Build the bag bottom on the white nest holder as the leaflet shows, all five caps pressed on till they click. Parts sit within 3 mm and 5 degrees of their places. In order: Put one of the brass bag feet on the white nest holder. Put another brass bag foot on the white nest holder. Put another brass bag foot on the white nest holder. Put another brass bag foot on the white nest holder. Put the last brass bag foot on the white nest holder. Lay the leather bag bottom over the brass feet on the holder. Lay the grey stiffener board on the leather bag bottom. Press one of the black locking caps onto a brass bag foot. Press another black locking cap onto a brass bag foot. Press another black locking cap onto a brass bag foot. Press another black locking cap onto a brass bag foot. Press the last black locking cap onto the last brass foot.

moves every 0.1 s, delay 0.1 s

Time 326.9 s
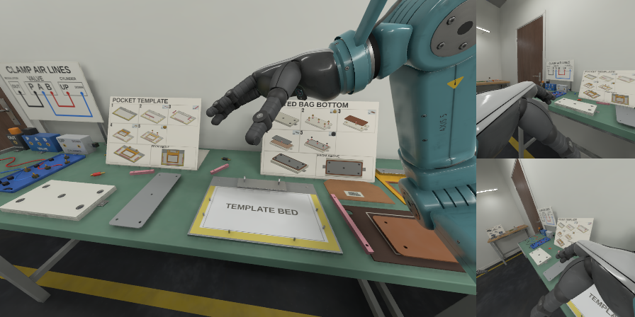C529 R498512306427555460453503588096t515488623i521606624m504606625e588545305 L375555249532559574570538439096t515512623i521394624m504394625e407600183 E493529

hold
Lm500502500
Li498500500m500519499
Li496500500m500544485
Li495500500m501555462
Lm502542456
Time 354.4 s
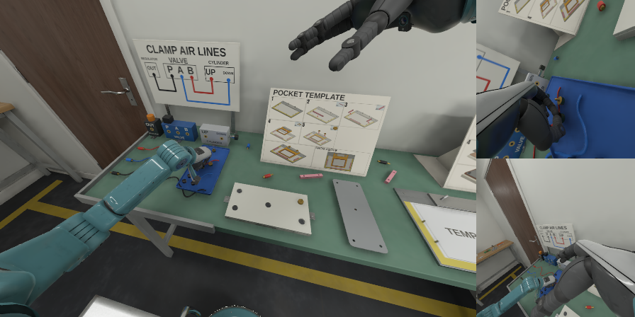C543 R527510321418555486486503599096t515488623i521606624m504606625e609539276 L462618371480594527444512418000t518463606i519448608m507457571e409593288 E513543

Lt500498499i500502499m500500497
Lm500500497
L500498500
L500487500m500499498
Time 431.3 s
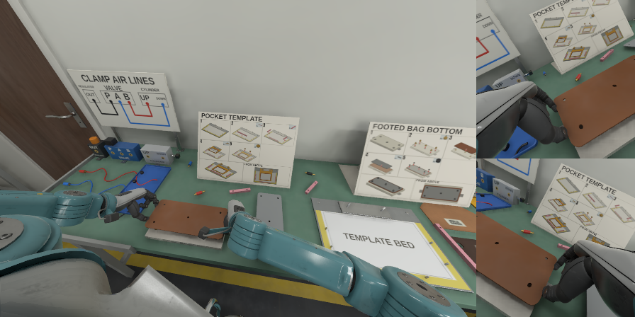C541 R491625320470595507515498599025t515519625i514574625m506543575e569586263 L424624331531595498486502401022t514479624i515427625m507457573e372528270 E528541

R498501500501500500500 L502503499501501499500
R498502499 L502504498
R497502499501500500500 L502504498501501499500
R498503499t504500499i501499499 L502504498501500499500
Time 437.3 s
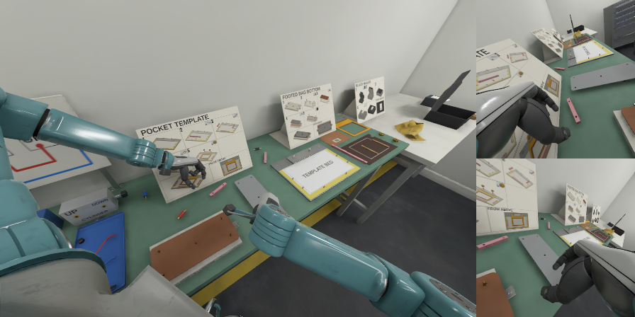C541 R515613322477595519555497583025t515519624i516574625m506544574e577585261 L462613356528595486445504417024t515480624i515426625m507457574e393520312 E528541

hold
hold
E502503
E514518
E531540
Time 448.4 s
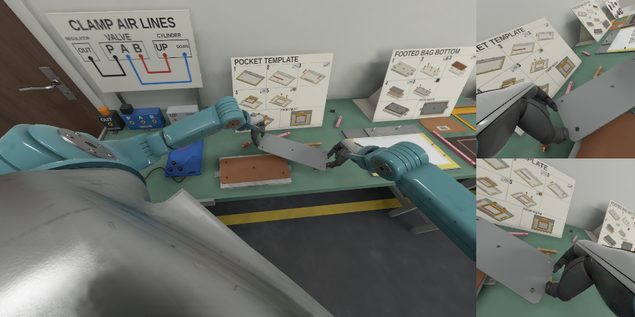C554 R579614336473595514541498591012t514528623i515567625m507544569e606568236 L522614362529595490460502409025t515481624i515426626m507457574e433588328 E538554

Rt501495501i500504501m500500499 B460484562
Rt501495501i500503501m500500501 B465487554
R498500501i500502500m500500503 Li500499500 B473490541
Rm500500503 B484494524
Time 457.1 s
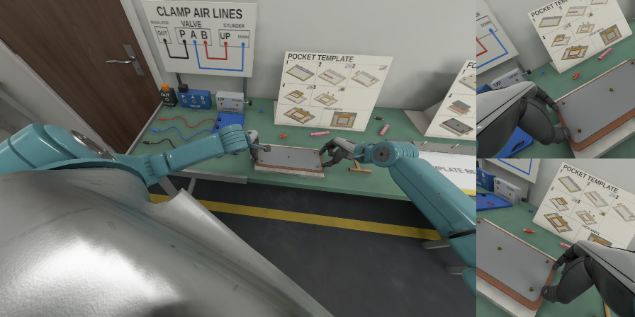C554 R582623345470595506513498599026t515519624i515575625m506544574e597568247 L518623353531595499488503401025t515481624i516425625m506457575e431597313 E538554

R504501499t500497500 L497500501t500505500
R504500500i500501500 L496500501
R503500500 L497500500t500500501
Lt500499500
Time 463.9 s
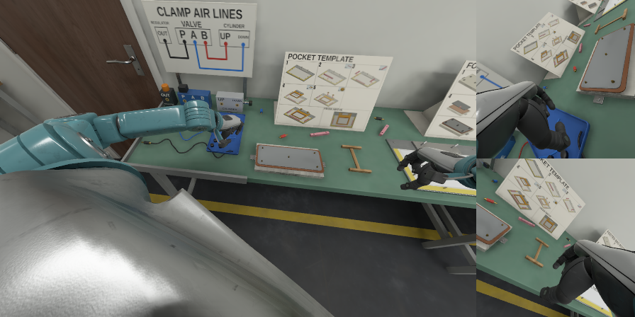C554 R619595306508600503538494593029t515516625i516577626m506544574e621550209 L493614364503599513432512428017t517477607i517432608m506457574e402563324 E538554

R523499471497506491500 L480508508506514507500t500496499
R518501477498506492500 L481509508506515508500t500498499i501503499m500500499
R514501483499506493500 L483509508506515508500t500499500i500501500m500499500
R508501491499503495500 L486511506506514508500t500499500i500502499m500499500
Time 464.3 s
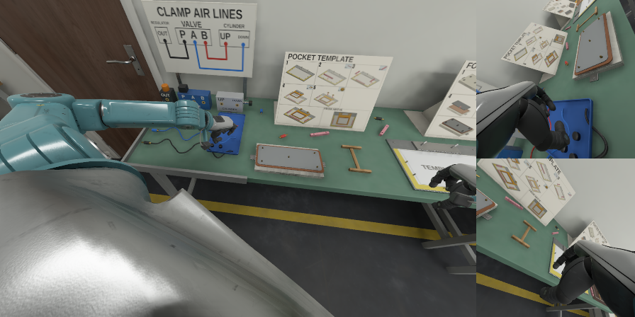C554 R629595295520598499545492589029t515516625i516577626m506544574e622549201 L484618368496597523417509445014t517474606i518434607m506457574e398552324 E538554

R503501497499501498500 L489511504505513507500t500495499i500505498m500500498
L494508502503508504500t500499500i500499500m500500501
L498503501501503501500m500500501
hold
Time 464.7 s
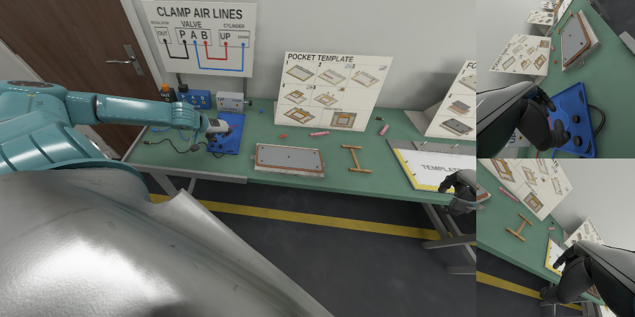C554 R630595293523597498547491588029t515516625i516577626m506544574e622549200 L481621370492595529409506459011t517472606i518436607m506456573e398550324 E538554

hold
hold
L500505499
L501510498
L501513498500501501500
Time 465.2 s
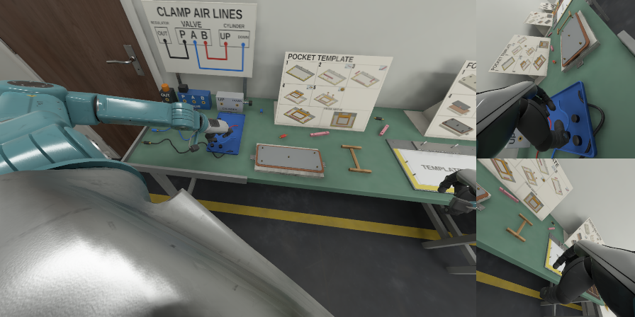C554 R630595293523597498547491588029t515516625i516577626m506544574e622549200 L481622369493595529409506459013t517473606i518433607m506456574e398550324 E538554

L500514499
L500512500
L500510499
L500508500
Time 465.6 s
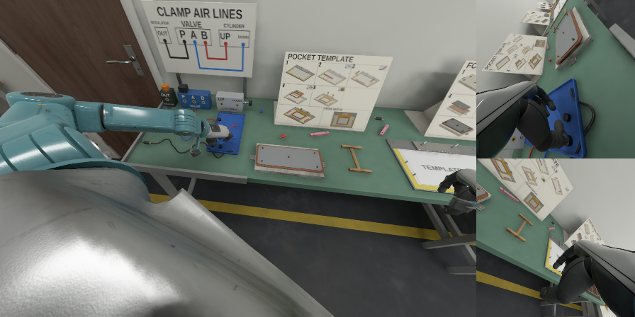C554 R630595293523597498547491588029t515516625i516577626m506544574e622549200 L481627369492595529409505460013t517473606i518433607m506456574e399555323 E538554

L500508500
L500506500
L500505500
hold
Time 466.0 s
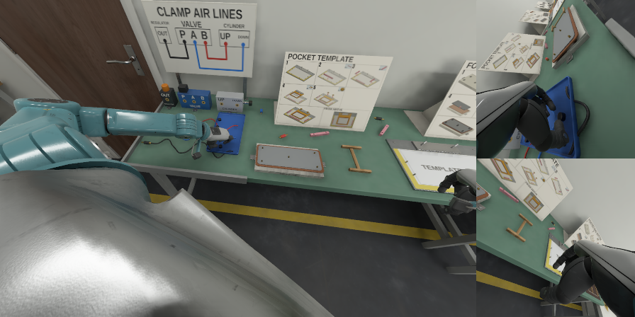C554 R630595293523597498547491588029t515516625i516577626m506544574e622549200 L481631369492595529409505460013t517473606i518433607m506456574e399558323 E538554

hold
hold
Lt500496500i500504500
hold
Li500504500
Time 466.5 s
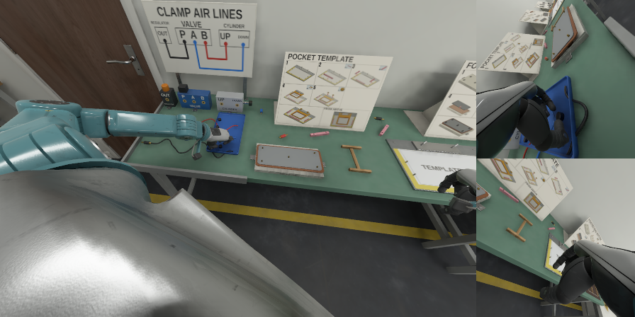C554 R630595293523597498547491588029t515516625i516577626m506544574e622549200 L481631369492595529409505460009t517470606i518436607m506456574e399559323 E538554

Lt501497500i501505500
hold
Li500505500
Lt500498500i500505500
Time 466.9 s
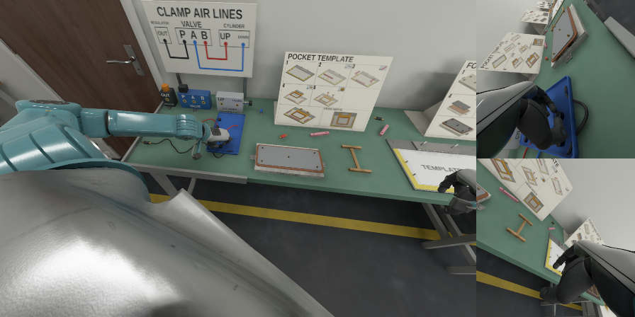C554 R630595293523597498547491588029t515516625i516577626m506544574e622549200 L481631369492595529409505460004t518467606i518440608m506456574e399559323 E538554

Lt500498500
Lt500500499i500501499
Lt500498498i501503498m500500498
Lt500496497i501505496m500500497
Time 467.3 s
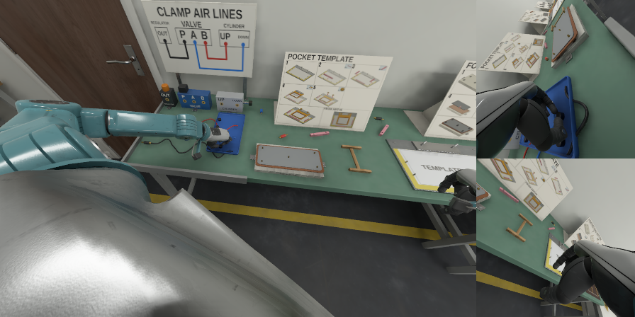C554 R630595293523597498547491588029t515516625i516577626m506544574e622549200 L481631369492595529409505460004t518468606i518442608m506456574e399559323 E538554

Li501505497m500500497
Lt500494498i501506497m500500497
Lt500495498i501507497m500500497
Lm500500497
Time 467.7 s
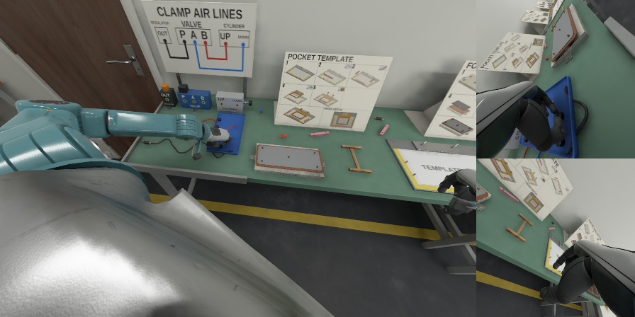C554 R630595293523597498547491588029t515516625i516577626m506544574e622549201 L481631369492595529409505460003t518467606i518441608m506456570e399559323 E538554

hold
Lm500500497
L500499500
L501488499
L503476497500501499500m500500497
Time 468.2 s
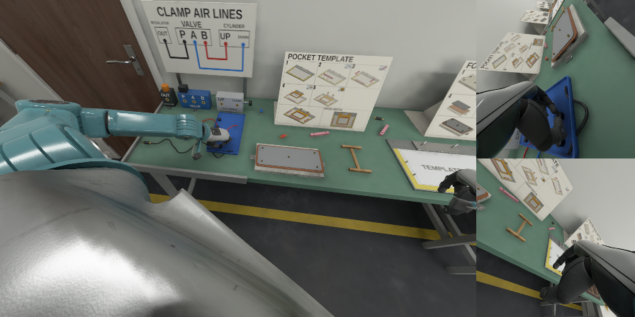C554 R630595293523597498547491588029t515516625i516577626m506544574e622549201 L481631369492595529409505460003t518467607i518442608m506456566e399558323 E538554

L513470486500504499500
L524471476499507500500
L535475473499508500500m500499498
L543480474499508500500
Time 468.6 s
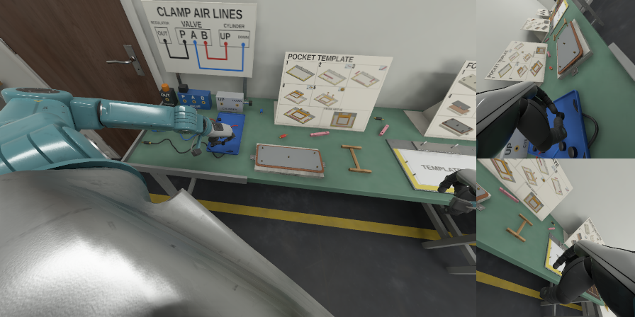C554 R630595293523597498547491588029t515516625i516577626m506544574e622549201 L486620363494595530407505465003t518467607i518442608m506456564e399553324 E538554

L548484477499507500500
L551487481499507500500
L553491485499507500500
L554494488499506499500
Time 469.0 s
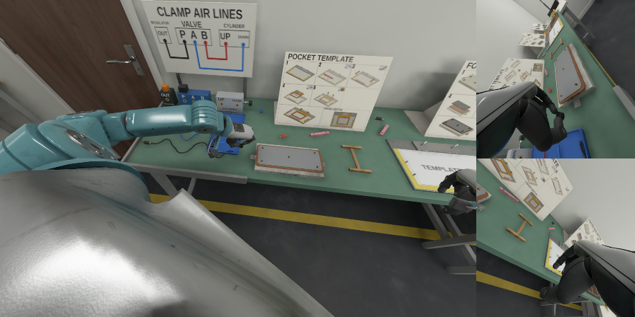C554 R630595293523597498547491588029t515516625i516577626m506544574e622549201 L508612353498596529403505476004t518467607i518442608m506455562e417575328 E538554

L555496492499506499500
L555498495499506500500
L556500498499506500500
R500500500 L556502501500505499500
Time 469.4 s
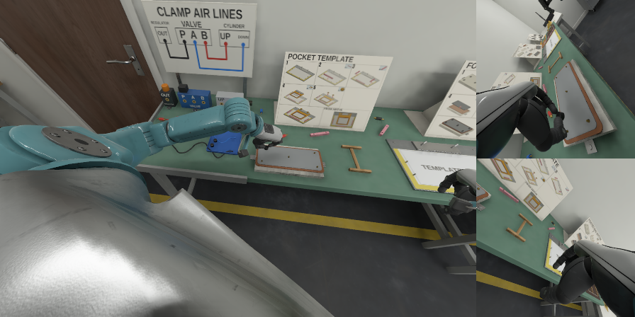C554 R630595293523597498547491588029t515516625i516577626m506544574e622549201 L529611350500596527401504484004t518467607i518442608m506455562e435582331 E538554

L555503503500505499500
L554505505500505499500
L554508508500505499500
L552510510500505499500
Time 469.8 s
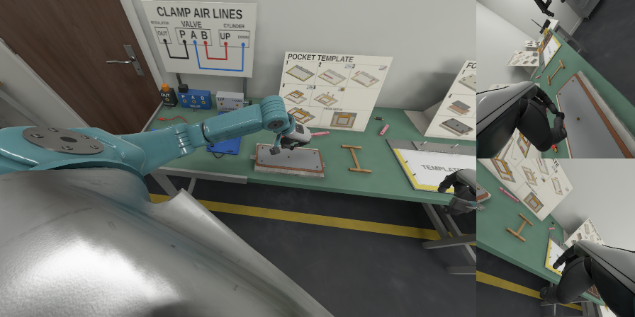C554 R630595293523597498547491588029t515516625i516577626m506544574e622549201 L553612351502596526400504491004t518467607i518442608m506455562e458584332 E538554

L546511510499505499500
L539512510499504499500
L529513509500504499500
L519513507500503499500
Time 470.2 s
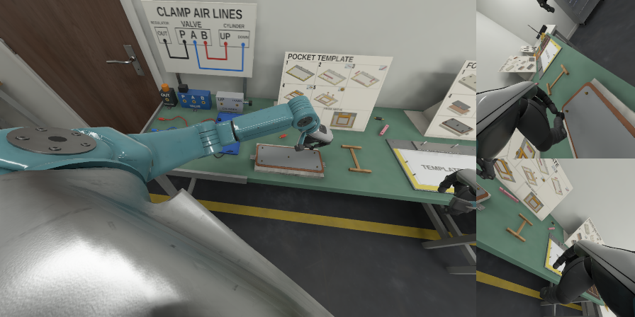C554 R630595293523597498547491588029t515516625i516577626m506544574e622549201 L573617355504597525400504498004t518467607i518442608m506455562e477581330 E538554

L509509504
L503504502
hold
hold
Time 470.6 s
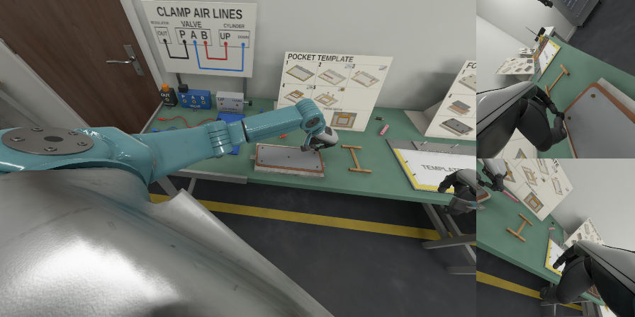C554 R630595293523597498547491588029t515516625i516577626m506544574e622549201 L578620356505597525400505501004t518467607i518442608m506455562e483579328 E538554

hold
L499503499
L498507499500500499500
L499508499
L500506500
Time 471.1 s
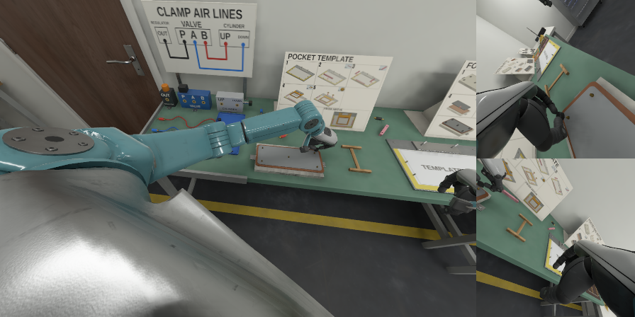C554 R630595293523597498547491588029t515516625i516577626m506544574e622549201 L578622356506597525400506501004t518467607i518442608m506455562e482580328 E538554

L500505500
L500505500
L500505500
L500505500
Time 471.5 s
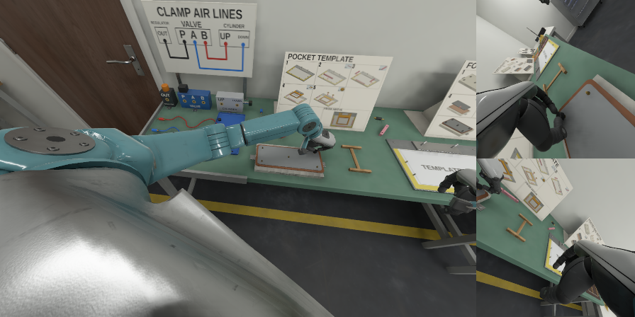C554 R630595293523597498547491588029t515516625i516577626m506544574e622549201 L578624356506597525400506501004t518467607i518442608m506455562e482581327 E538554

L500506500
L500507500
L499509500
L499511500500500501500
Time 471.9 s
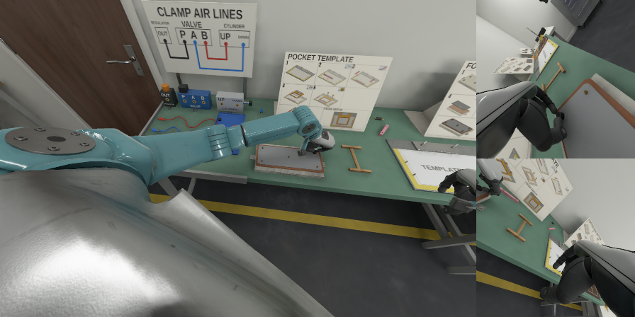C554 R630595293523597498547491588029t515516625i516577626m506544574e622549201 L578625356506597525400506501004t518467606i518442608m506455562e482581327 E538554

L499511500
L499510500t501496499i501505498
L499506500t500499500i500502500
L499502500t500501500i500499500
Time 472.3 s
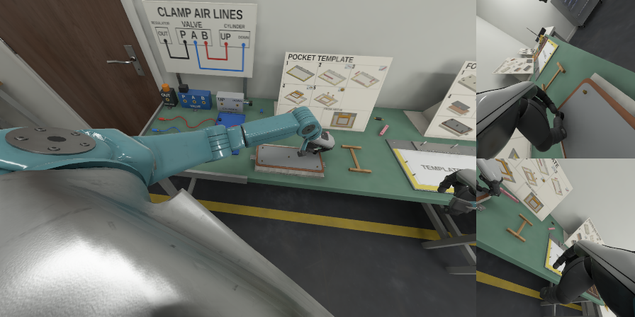C554 R630595293523597498547491588029t515516625i516577626m506544574e622549201 L578626356506597525400506501004t518467606i518441608m506455562e483581327 E538554

L499500500t500502500
L499498500t500503500i500498500
Lt500503500i500497500
Lt500504500i499494500m500501502
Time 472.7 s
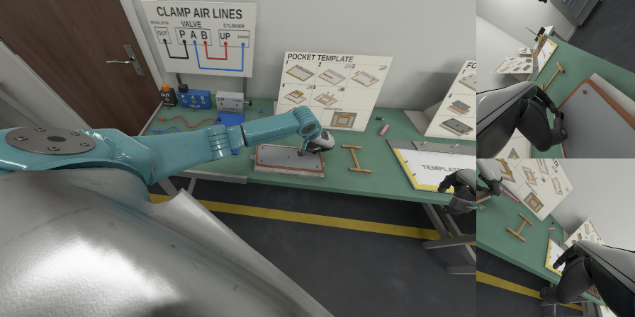C554 R630595293523597498547491588029t515516625i516577626m506544574e622549200 L578625356505597525400505501006t518469606i518440608m506455562e482581327 E538554

Lt500502500m500501506
hold
Lm500500506
L500494501500499500500t500501501i500499500m500500506
